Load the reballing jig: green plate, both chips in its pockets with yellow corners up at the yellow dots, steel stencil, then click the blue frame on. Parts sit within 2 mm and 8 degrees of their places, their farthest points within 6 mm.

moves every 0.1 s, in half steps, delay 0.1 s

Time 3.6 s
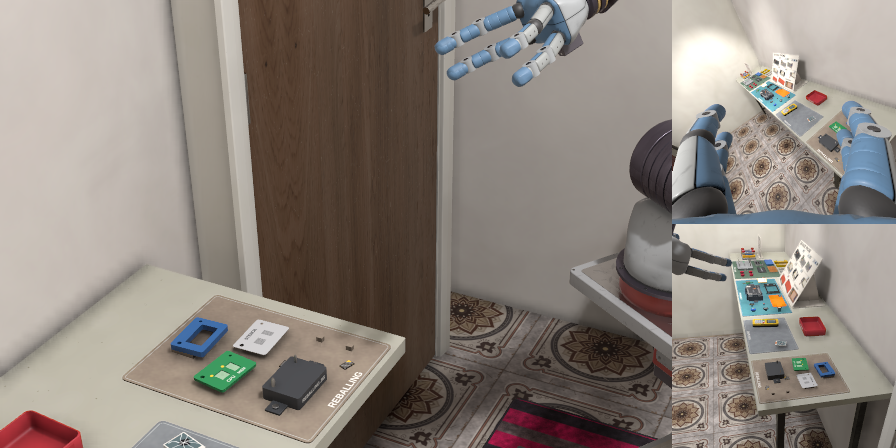C530 R540629563419530449457529586126t518426647i518574647m482574647r482426647e677606632

hold
R493508501t500504500i500496500m500496500r500504500
R483518502500502497500t500507500i500493500m500493500r500507500
R467534503499508490500t500510500i500490500m500490500r500510500
R456548502499512484500t500510500i500490500m500490500r500510500
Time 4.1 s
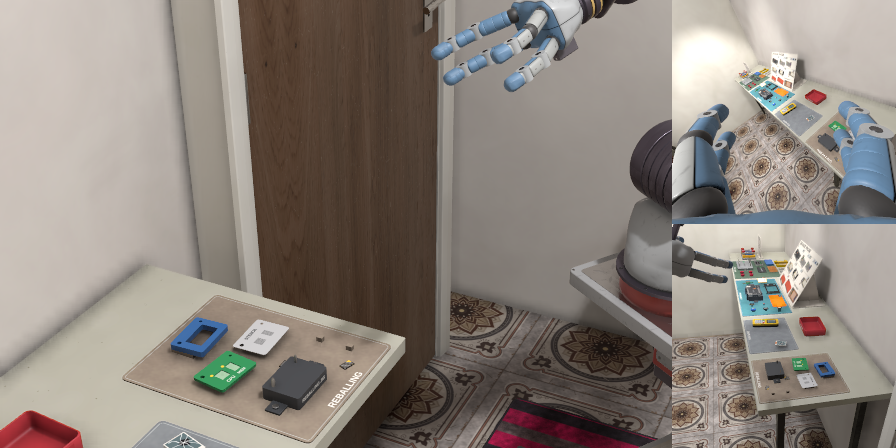C530 R538631563419532450458529586120t518432647i518568647m482568647r482432647e676605630

R442562501501514477500t500509500i500490500m500490500r500510500
R430572504501518472500t500507500i500489500m500489500r500511500
R423578505500520467500t500505500i500489500m500489500r500511500
R423580505500522467500t500505500i500491500m500491500r500509500
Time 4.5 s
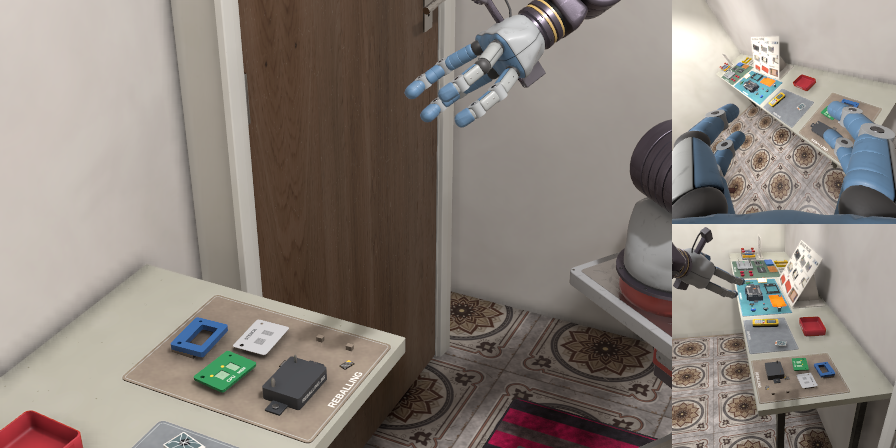C530 R525645564421545459474535590097t518443647i518555647m482555647r482445647e663597624

R425578503500522467500t500506500i500496500m500496500r500504500
R425578503500522467500t500507500i500497500m500497500r500503500
R425578506502522466500t500501500i500493500m500493500r500507500
R425578506503522465500t500510500i500477498m500477498r500523498
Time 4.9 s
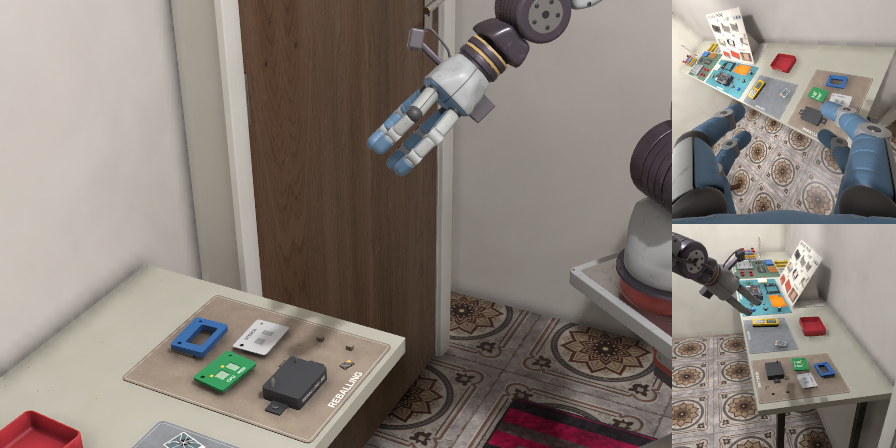C530 R510661565428563471496538592083t518450647i518549647m482549647r482451647e641589615

R423580505504522466500t500499500i500500499m500500499r500500499
R422582503504522469500t500500499i500504500m500504500r500496500
R422582503506522471500t500498499i500512500m500512500r500488500
R423582505507520472500i500506500m500506500r500494500
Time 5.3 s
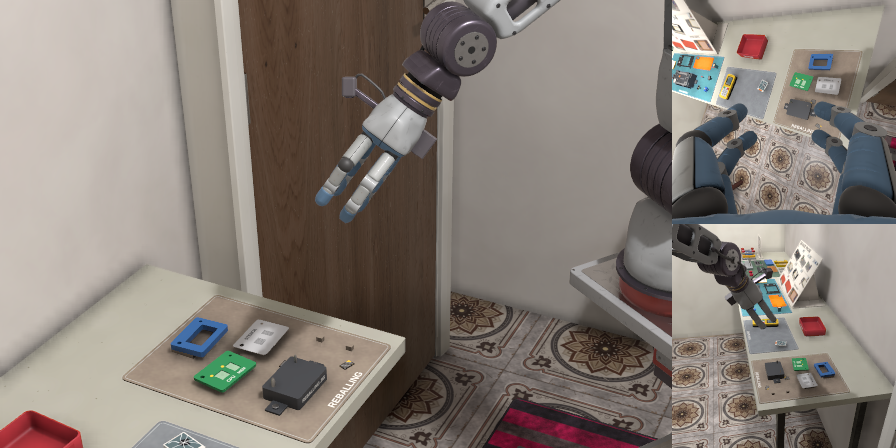C530 R494678566442580483519534592077t518451647i518544647m482544647r482456647e614587605

R422582503508520473500t500501500
R422584503508518476500
R422584503510518478500
R423584505511518482500
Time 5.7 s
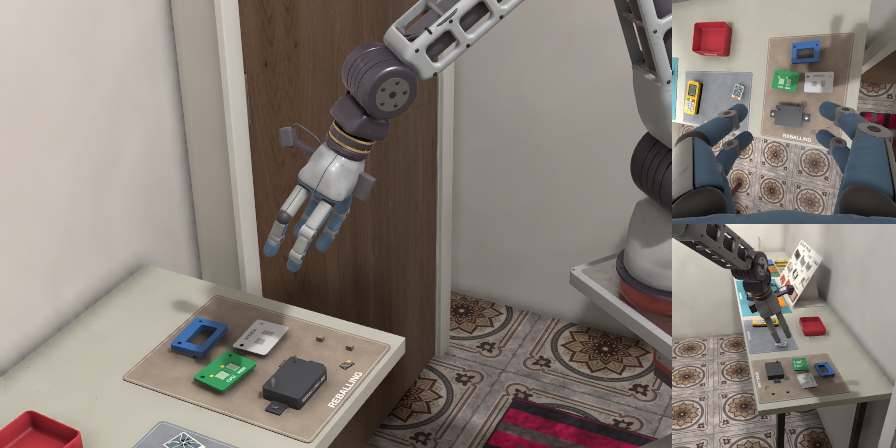C530 R478696567456590495537523590079t518452646i518547647m482547647r482453647e588592597

R422584503512516484500
R422584503511514485500
R422584503511514485500
R423584505510514488500
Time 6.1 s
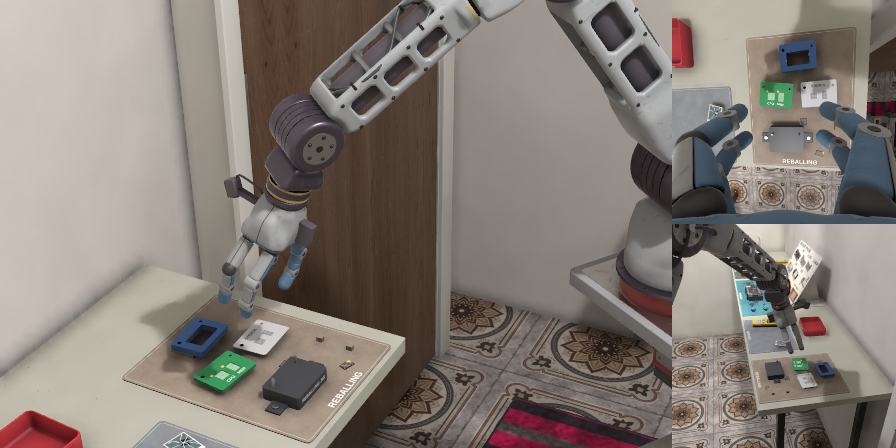C530 R463713568468595506550511586079t518452646i518548647m482547647r482452647e564605590

R432580502509512489500
R445572502507508493500
R465558500506506495500
R482544501503504497500
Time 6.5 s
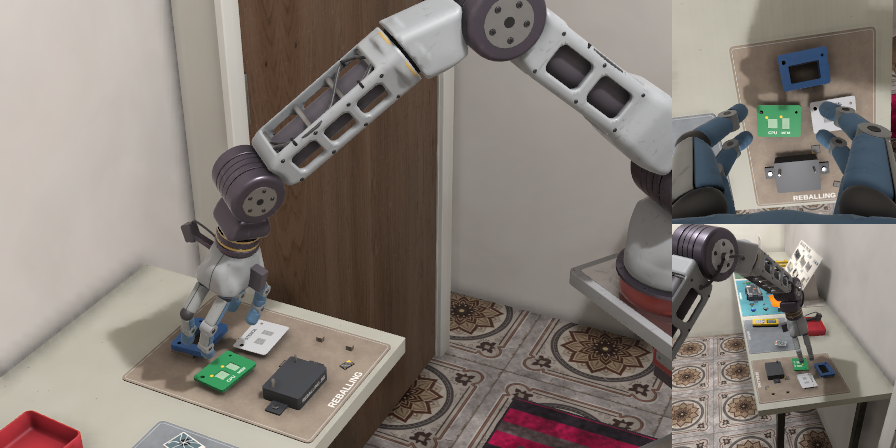C530 R450729569476596515557502582079t518452646i518548647m482548647r482452647e545621585

R493526501501502499500
R497512500
hold
hold
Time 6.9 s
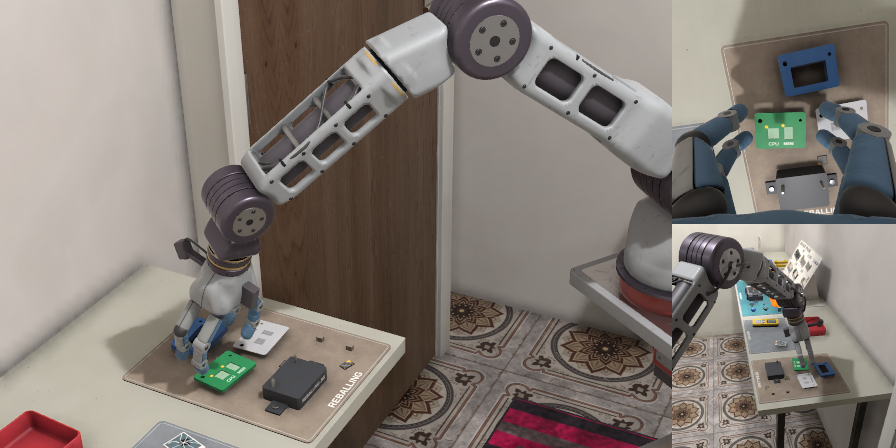C530 R448734569478596516558500582079t518452646i518548647m482548647r482452647e541627584

hold
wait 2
R500506497
R499514496
R497522494
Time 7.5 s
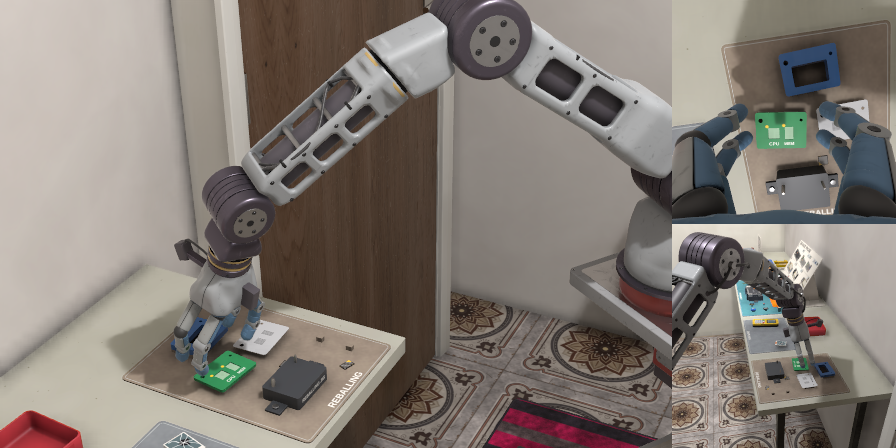C530 R448735569477596516558500582079t518452646i518548647m482548647r482452647e541627583

R497524494
R499524496
R499524499
R500518500
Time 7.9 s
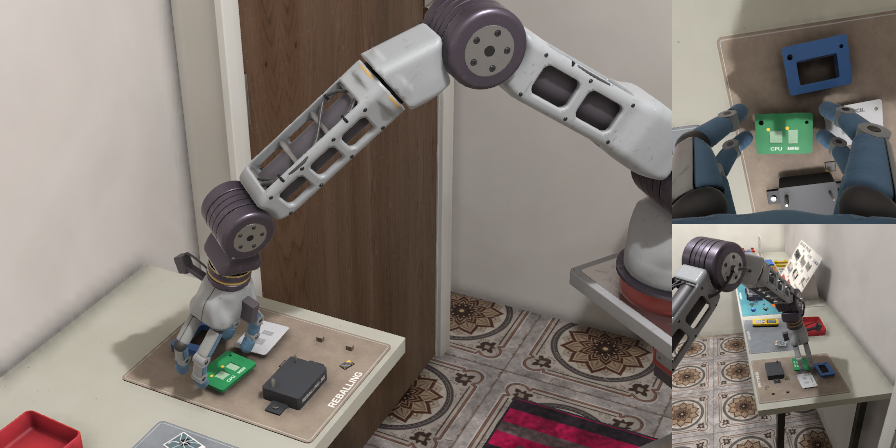C530 R448740568477596516558500582079t518452646i518548647m482548647r482452647e539629582

R500512500t500503500i500498500m500498500r500502500
R500506500t500506500i500495500m500495500r500505500
R500504500500502500500
Rt500502500
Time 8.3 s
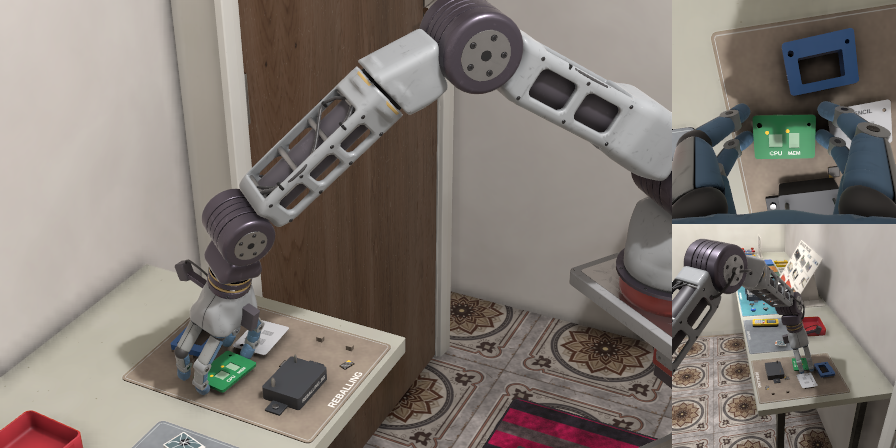C530 R448742568477596516558500582073t518456646i518545646m482545646r482455646e538631582

Rt500503500i500494500m500492500r500507500
Ri500494500r500508500
Rt500505500i500493500m500490500r500510500
Rt500499500i500502500m500497500r500503500
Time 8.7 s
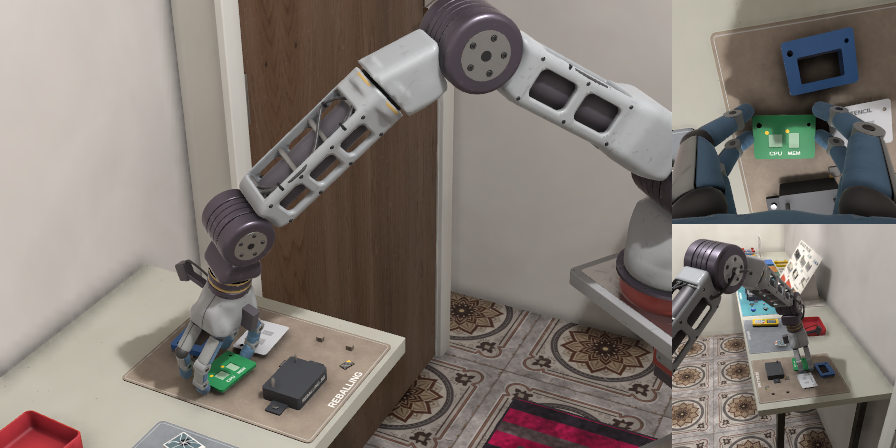C530 R448742568477596516558500581064t518459646i518539647m482544647r482456647e538631582

Rr500503500
Rm500496500r500504500
Rt500499500r500505500
R500498500m500495500
R500492500m500494500r500506500
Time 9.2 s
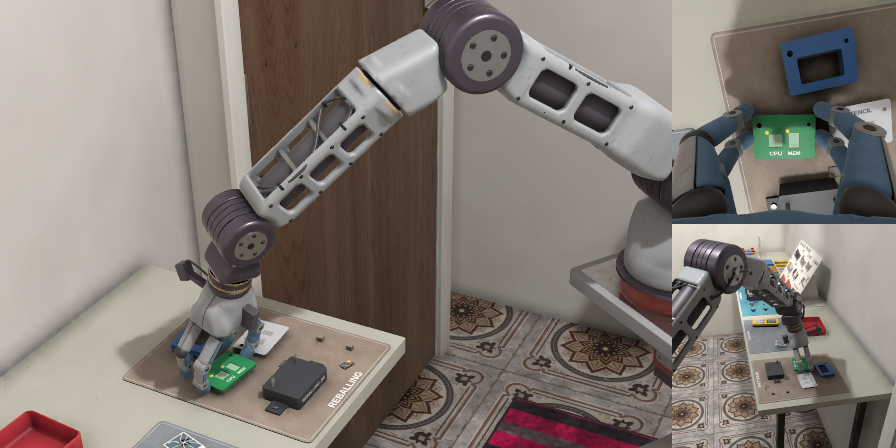C530 R448742568477596516558500581067t518458646i518541647m482545647r482455647e538631582

R500482500r500507500
R506470497500498500500m500493499
R516460494500496500500r500508499
R537462488500492500500m500492499
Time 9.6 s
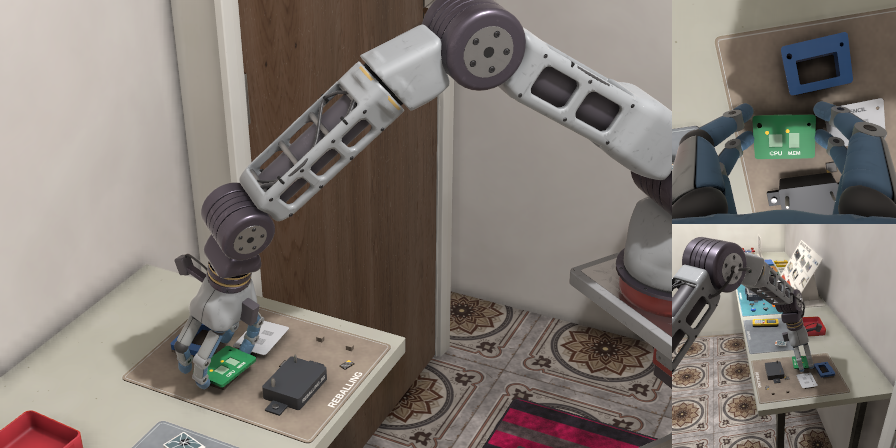C530 R448739568477596516558500581067t518458646i518541646m482544647r482456647e539629582

R559470482500490500500m500492500r500509499
R576482477500490500500m500491500
R582492474500490500500r500509500
R573498477500492500500m500490500
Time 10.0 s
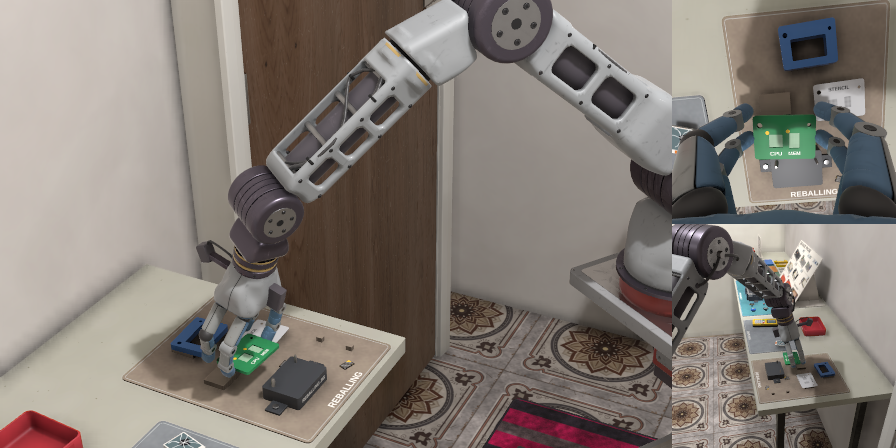C530 R459732564476596515553500585067t518458646i518541646m482544646r482456646e548620582

R560502480500492500500r500510500
R540508488m500489499
R524512494r500511499
R510510496m500488499
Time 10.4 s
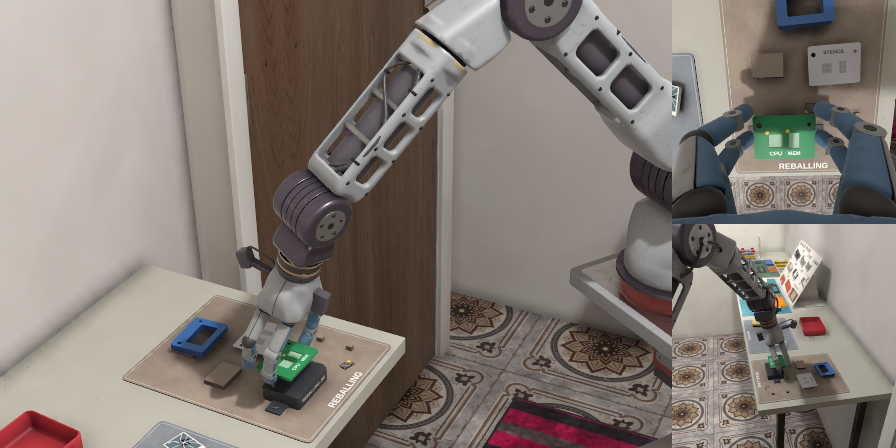C530 R472733560475596513548501588067t518458646i518541646m482544647r482456647e555613581

Rr500512499
hold
Rm500487499r500513499
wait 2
R500500500500498500500m500486499r500514499
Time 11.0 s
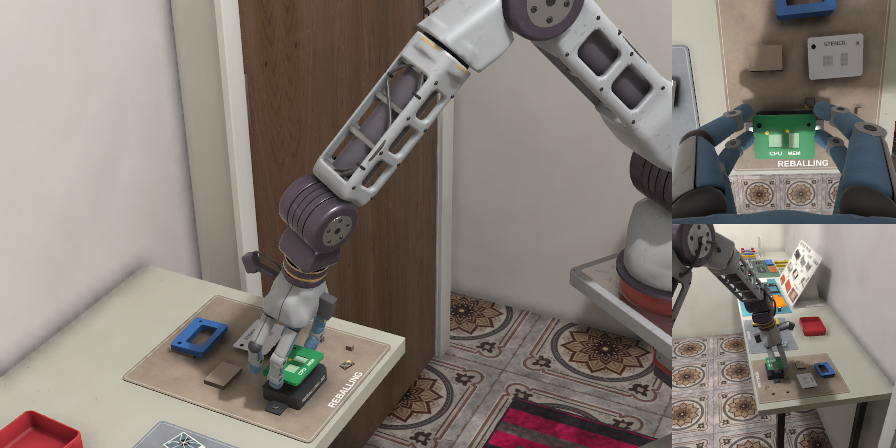C530 R473734560475596513548500588067t518458646i518541646m482544647r482456647e555614580

hold
Rr500515499
Rm500485499
R500502500t500502500i500498500m500493500r500507500
R500506500t500503500i500495500
R503510500t500505500i500492500m500491500r500509500
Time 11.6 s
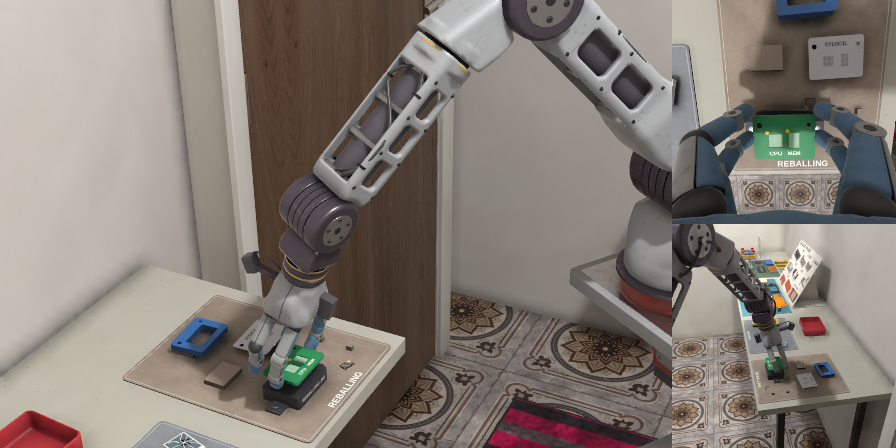C530 R473734560475596513548500588067t518458646i518541646m482544647r482456647e555614580

R503514500t500504500
R500516500r500509499
R500516500t500498500i500504500m500495500r500505500
R500512500t500496500i500507500
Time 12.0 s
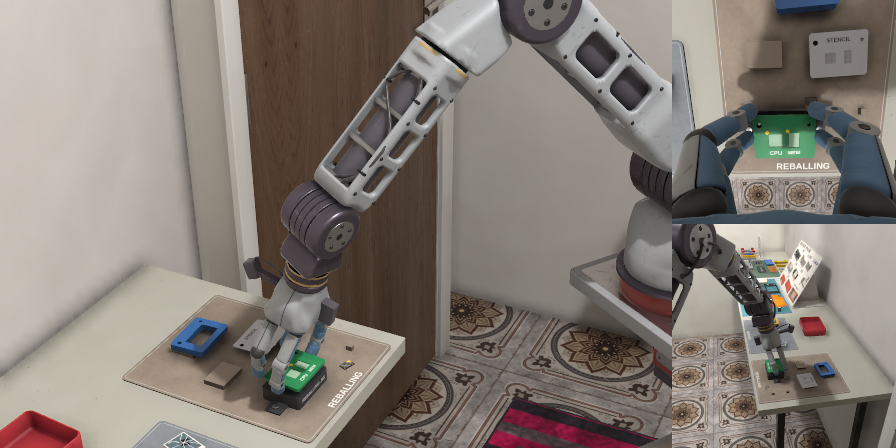C530 R473737560475596513548500588055t518463646i518534647m482544647r482456647e554615580

R500508500t500493500i500510500m500498500r500502500
Rt500491500i500511500m500502500r500498500
R500500500t500489500i500511500m500507500r500494500
Rt500491500i500509500m500508500r500492500
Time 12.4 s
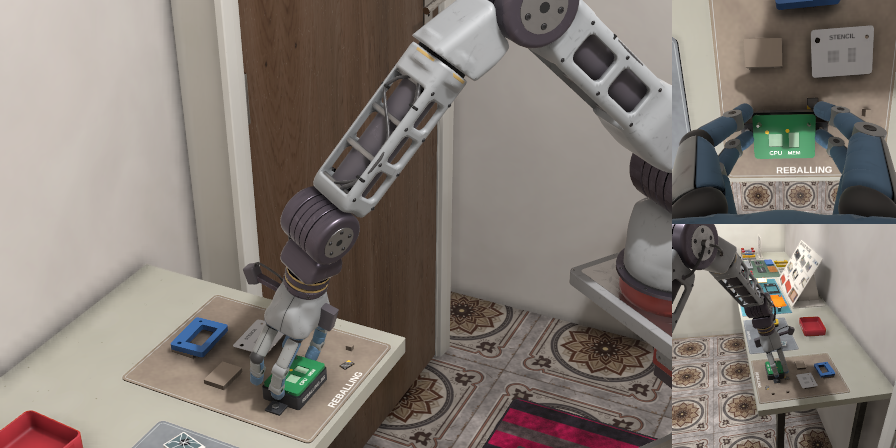C530 R473738560475596513548500588068t518458646i518542647m482545647r482455647e554615579

Rt500495500
Rm500503500r500497500
hold
hold
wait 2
